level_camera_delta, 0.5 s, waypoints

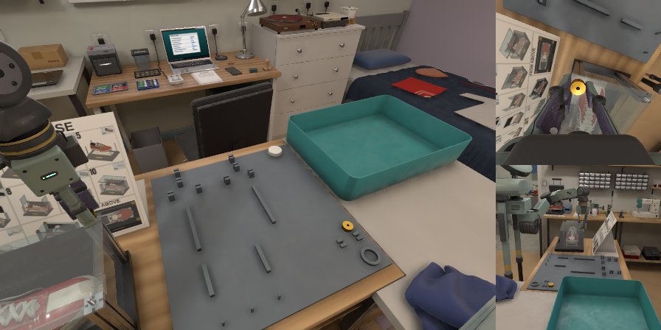R -287 333 253, 0 100 1, 66 0 -75, 24. Base. Head -29 41. Camera 534, 0 66 75, 100 0 0

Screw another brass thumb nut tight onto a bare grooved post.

R500506499500500500490 B500500500
